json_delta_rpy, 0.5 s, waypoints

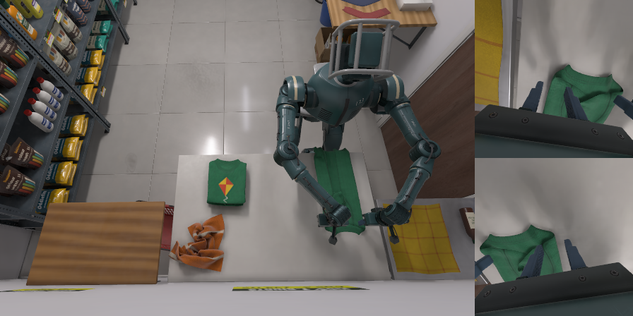R 599 -80 41, 0 9 -100, 0 -100 -9, 42. L 598 90 43, -1 -8 -100, 0 -100 8, 42. Base. Camera 771 -455 1182, -40 -1 -92, 1 100 -2

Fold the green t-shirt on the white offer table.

{"right": {"position": {"x": 1.0, "y": 1.0, "z": -25.4}}, "left": {"position": {"x": 0.7, "y": 0.6, "z": -24.8}, "rotation": {"roll": 0.2, "pitch": -0.5, "yaw": 0.3}}, "base": {"forward": 0.0, "left": -0.1, "turn_left": 0.0}}
